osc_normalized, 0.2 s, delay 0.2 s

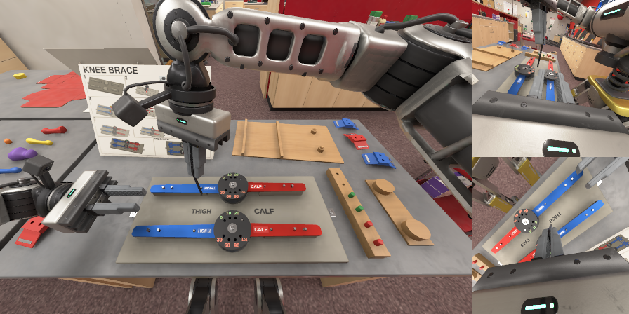R 310 77 188, -21 10 -97, 46 89 -1, 4. L 270 199 143, 0 -100 0, -100 0 1, 23. Base. Head 0 47. Camera 120 0 427, 68 0 -73, 0 -100 0

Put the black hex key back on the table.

[-0.055, 0.077, 0.019, 0.008, 0.023, 0.204, 1.00, 0.000, 0.000, 0.000, 0.000, 0.000, 0.000, 0.57, 0.000, 0.000, 0.000, 0.000, 0.000]
